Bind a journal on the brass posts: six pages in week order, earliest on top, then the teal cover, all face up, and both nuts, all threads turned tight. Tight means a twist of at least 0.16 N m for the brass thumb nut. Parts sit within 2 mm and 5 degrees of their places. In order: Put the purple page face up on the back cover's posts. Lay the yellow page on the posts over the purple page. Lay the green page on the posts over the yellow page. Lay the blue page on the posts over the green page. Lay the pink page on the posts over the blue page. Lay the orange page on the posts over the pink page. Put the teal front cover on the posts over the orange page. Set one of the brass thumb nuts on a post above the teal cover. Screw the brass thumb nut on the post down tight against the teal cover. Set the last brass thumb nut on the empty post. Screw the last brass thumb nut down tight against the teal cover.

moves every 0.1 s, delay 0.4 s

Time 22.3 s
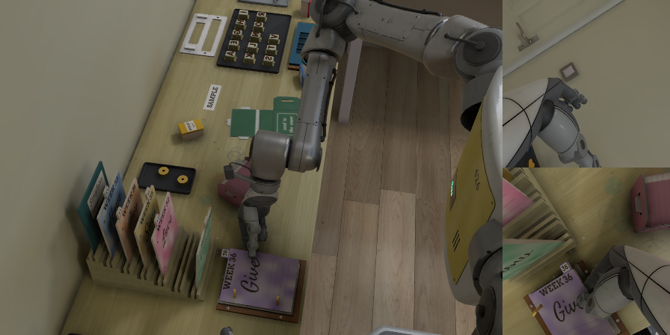C549 R503786437504554416475582551000t517543633i518561634m505557632r489543572e550702536 L483701339433488573573502568104t509510633i525388635m506387635r489387631e567677251

R500473522501498510500t499494502i503504501m501505503
R494470519499496515500t499495502i505504501m501505503
R487474515497496517500t499497501i503502501
R480480511497496518500t500498501i503500501m501502501
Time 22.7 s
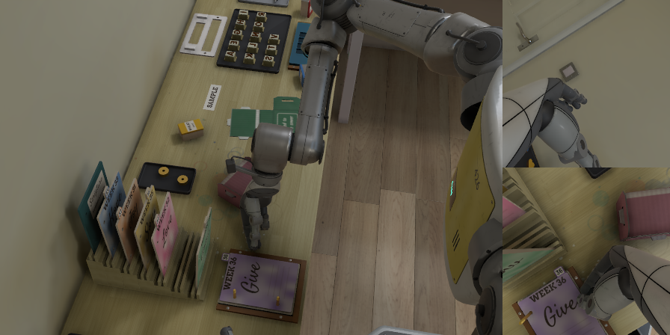C549 R504783444504561421475578558000t518543632i518562633m505558631r489543572e551697538 L483701339433488573574502568104t509510633i525388635m506387635r489387631e567677251

R476484508497496518500i502499501
R475487506497496518500
R475488506497497518500i501499500e516521503
R475488507497497518500e516523502
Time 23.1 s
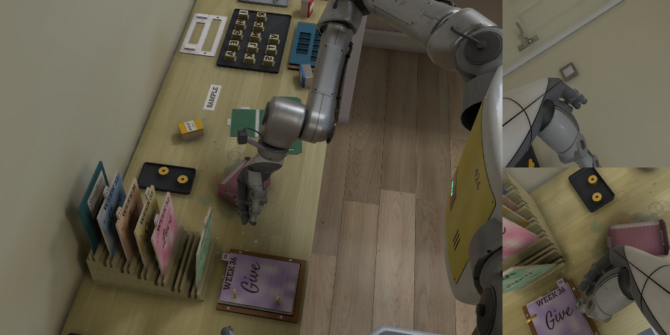C549 R501772452496560420458571556011t516537634i523566635m506563634r489543572e560691546 L483701339433488573574502568104t509510633i525388635m506387635r489387631e567677251

R475489507497496518500e515526500
R475490505496496518500e515532497
R474491505496497518500e514535494
R474492505497497518500e511534492
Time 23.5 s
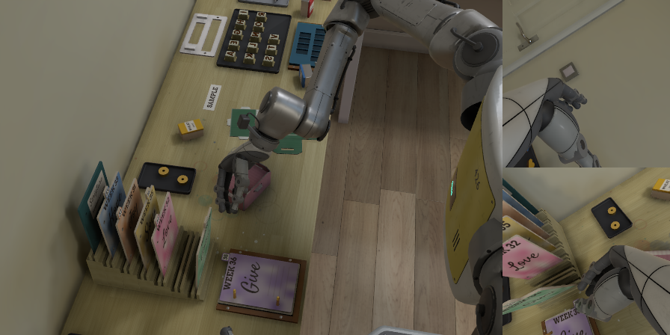C549 R491767454487556418440561551013t516536634i525565636m507564635r489543572e567696548 L483701339433488573574502568104t509510633i525388635m506387635r489387631e567677251

R474493505497497518500e508535489
R474494504496497518500e507537486
R474494504496497518500
R474495504497497518500
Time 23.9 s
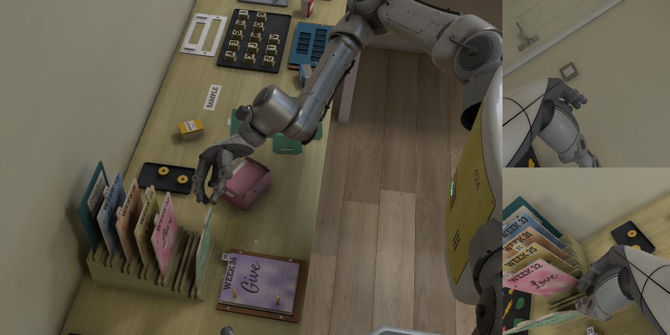C549 R478761457478547414422544544012t516536634i525565635m507564635r489543572e572707547 L483701340433488573574502568104t509510633i525388635m506387635r489387631e567677251

R477497504497497517500
R480497504497498515500
R485497503498499511500
R490498501498499507500
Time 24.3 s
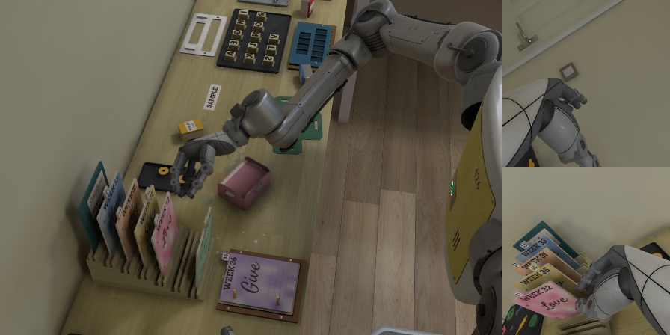C549 R468759458473539412412527538012t516536634i525565635m507564635r489543572e575720542 L483701340433488573574502568104t509510633i525388635m506387635r489387631e567677251

R495499500499500504500
hold
R501499501
hold
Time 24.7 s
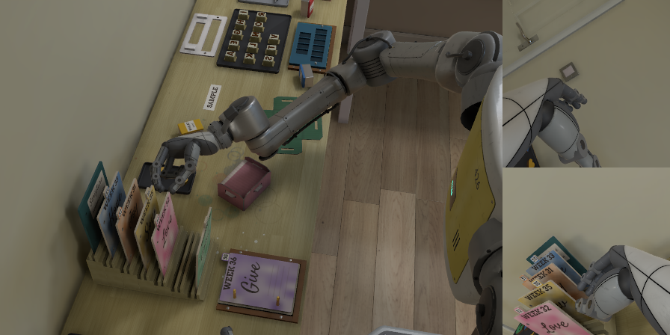C549 R458757460470529409406507534012t516536634i525565635m507564635r489543572e576733534 L483701340433488573574502568104t509510633i525388635m506387635r489387631e567677251

R501499500
R500499494
R499499488
R498499483
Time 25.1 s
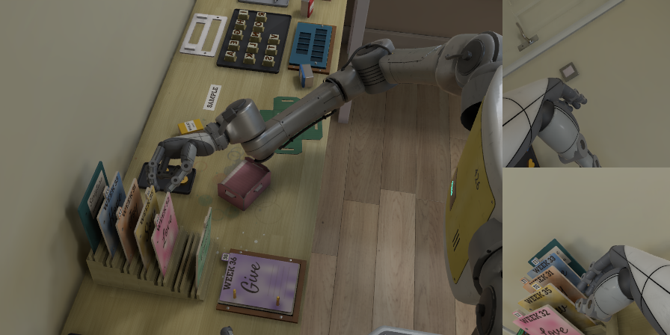C549 R456756460469527409406503533012t516536634i525565635m507564635r489543572e576736532 L483701339433488573574502568104t509510633i525388635m506387635r489387631e567677251

R497499481
R497498483
R499498486
R500499493
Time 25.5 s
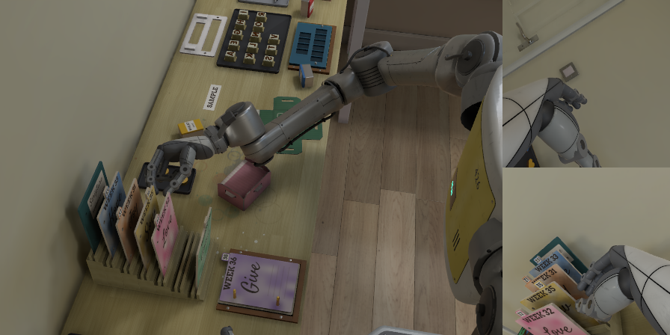C549 R455756456469527409406503533012t516536634i525565635m507564635r489543572e575737531 L483701340433488573573502568104t509510633i525388635m506387635r489387631e567677251

R501499498
R501499500
R501499500499500499500
hold
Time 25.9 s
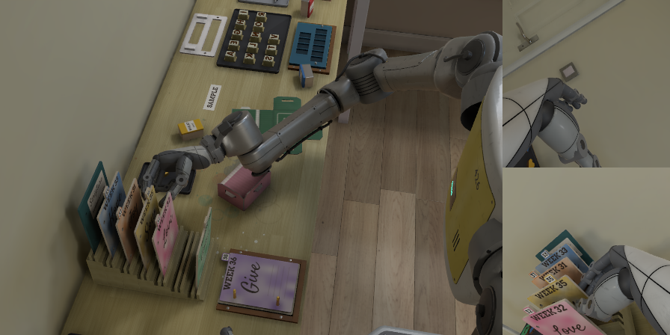C549 R454756450469527409406503533012t516536634i525565635m507564635r489543572e572739527 L483701339433488573573502568104t509510633i525388635m506387635r489387631e567677251

R501499501500500500500
Rt501508500i499491499m499490497
Rt505526491i497483493m499483491
Rt505525491m499484491
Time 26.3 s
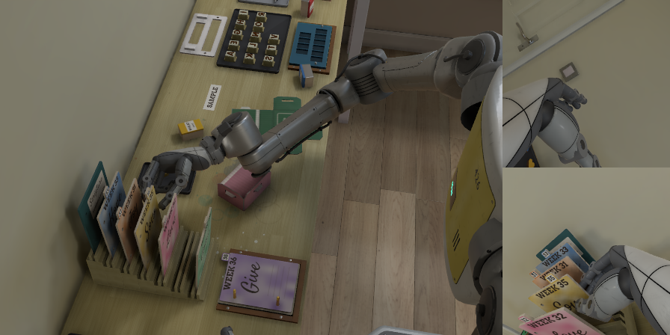C549 R454756449469526409406504533012t516536634i525565635m507564635r489543572e571739527 L483701339433488573573502568104t509510633i525388635m506387635r489387631e567677251

Rt507531484m499484489
Rt509540475i498483491m499484489
hold
Rt508538476
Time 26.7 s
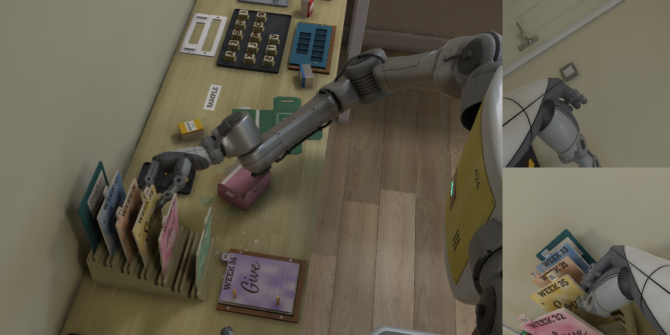C549 R454756449469527409406504533000t517542634i524558634m506557632r489543572e571739527 L483701339433488573573502568104t509510633i525388635m506387635r489387631e567677251

Ri491483491
hold
hold
R501492500
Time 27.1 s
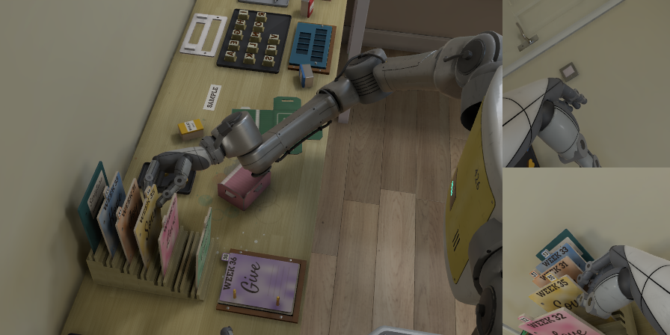C549 R454756449469527409406504533000t518544633i531557633m506557632r489543572e571739527 L483701339433488573574502568104t509510633i525388635m506387635r489387631e567677251

R501482500
R500469501500500499500
R500459502
R499451501500500499500e484458522
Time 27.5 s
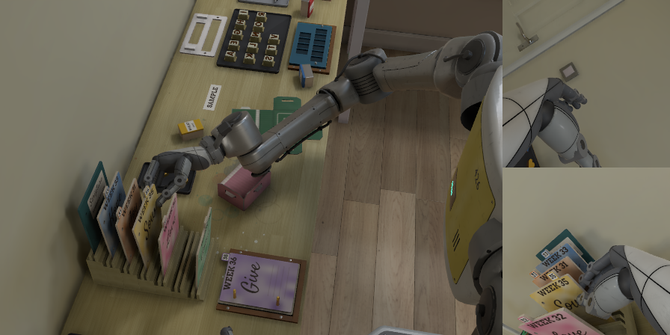C549 R454756449469527409406504533000t518544633i527558633m506557631r489543572e571739527 L483701339433488573573502568104t509510633i525388635m506387635r489387631e567677251

R499447501499499498500e483453522
R499444501e483450520
R500444501500500498500
R503445500500500497500
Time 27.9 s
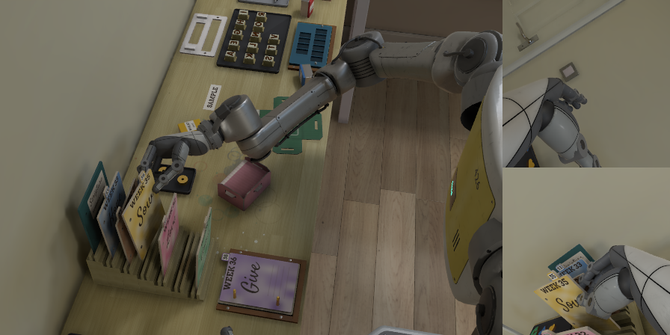C549 R454742450469527409406505533000t518544633i527558633m506557631r489543572e568731532 L483701339433488573574502568104t509510633i525388635m506387635r489387631e567677251

R508447500499500496500
R518456499499500492500
R530467498498500488500e508452514
R541484496497500485500e515461513
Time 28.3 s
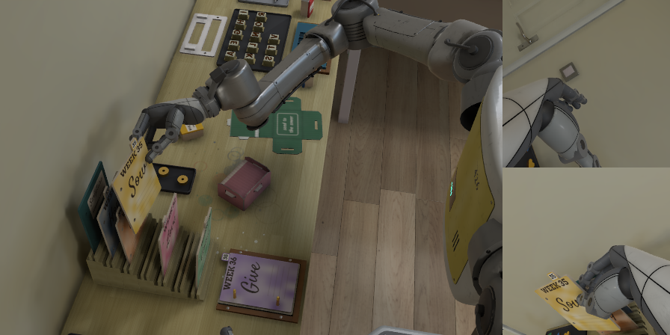C549 R453719450470527409406508533000t518544633i527558633m506557631r489543572e562711540 L483701339433488573573502568104t509510633i525388635m506387635r489387631e567677251

R548499495497500482500e520467513
R548509495497500481500e518471510
R546516495497500481500
R541520496497500481500
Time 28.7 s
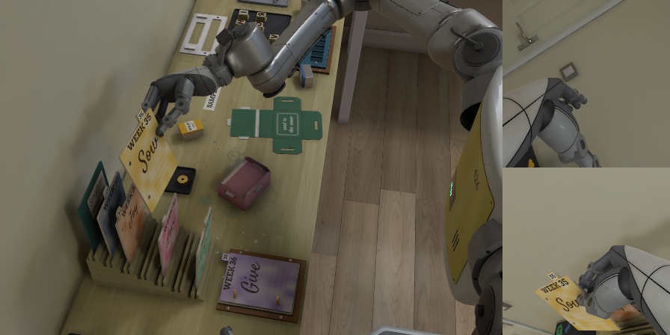C549 R462703449473528408408522534000t518544633i527558633m506557631r489543572e562689547 L483701339433488573574502568104t509510633i525388635m506387635r489387631e567677251

R537525496497500481500
R533528497497500481500
R529531497497500481500
R524535497497500481500
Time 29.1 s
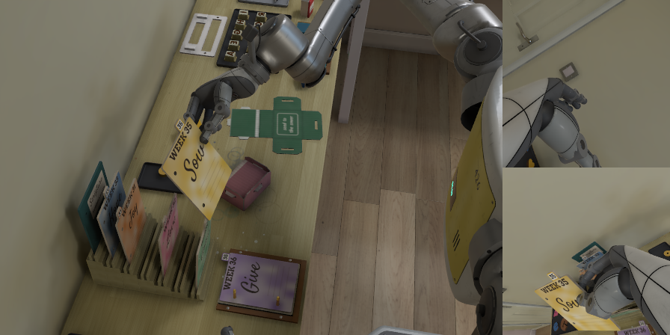C549 R482707447480530407418547533000t518544633i527558633m506557631r489543572e570678551 L483701340433488573574502568104t509510633i525388635m506387635r489387631e567677251

R520538498497500481500e493498498 Le499500500
R516541498497500481500
R513544499498500481500
R510548499498500480500
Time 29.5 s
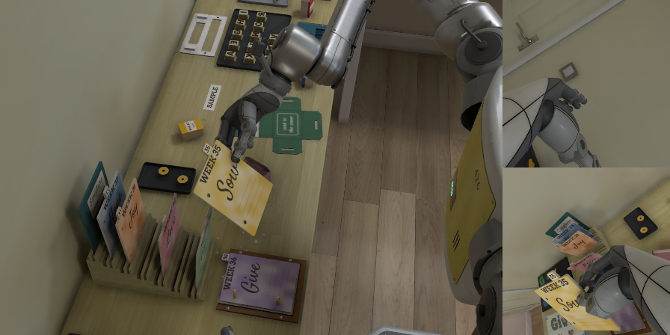C549 R494718446486530406433567531000t518544633i527558633m506557631r489543572e574675553 L483701340433488573574502568104t509510633i525388635m506387635r489387631e567677251

R506548500497501481500
R505549500497501481500
R505550500498501481500
R505547500498501483500e477517487
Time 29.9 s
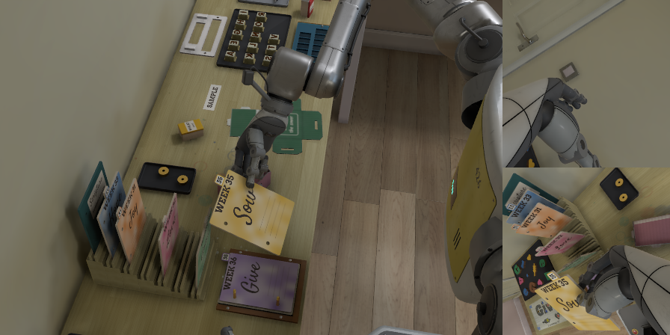C549 R501738445495528404457586527000t518544633i527558633m506557631r489543572e571677552 L483701340433488573573502568104t509510633i525388635m506387635r489387631e566677251

R504542500498500485500
R503531500499500488500
R503520500500500492500
R502510501500500496500
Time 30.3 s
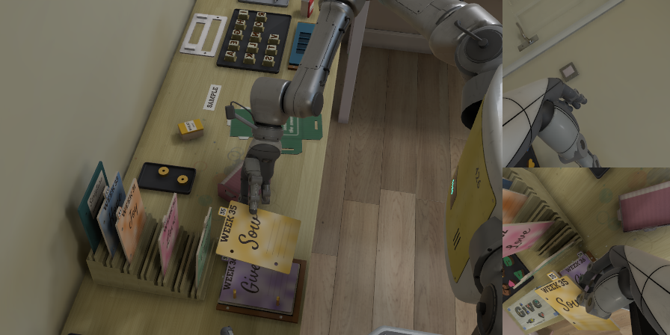C549 R503757444500524403480595524000t518544633i527558633m506557631r489543572e563683548 L483701340433488573573502568104t509510633i525388635m506387635r489387631e566677251

hold
hold
hold
R500503496499500500500
